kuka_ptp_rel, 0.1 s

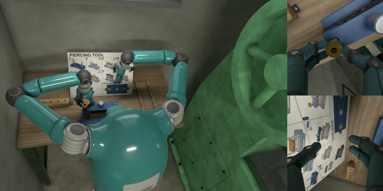R joints 99 58 -75 115 85 -78 -91, 457 -91 204, 32 10 -94, -94 15 -30, 54, tips 0 -36 146, 12 34 147, -12 35 147. L joints 86 60 -62 130 97 -94 139, 317 132 165, 0 0 -100, -65 -76 0, 24, tips 0 21 145, 12 -21 146, -12 -20 147. Torso joints 486. Base. Camera -423 277 1216, 52 -37 -77, -38 -91 18

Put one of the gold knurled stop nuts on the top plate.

R: GRIP(53.9)
L: PTP_REL {A1 0.00, A2 -0.25, A3 -0.11, A4 -0.28, A5 -0.17, A6 0.01, A7 -0.05}
L: GRIP(9.3)
L: SET_middle({middle_x 0.0, middle_y 1.0, middle_z -1.0})
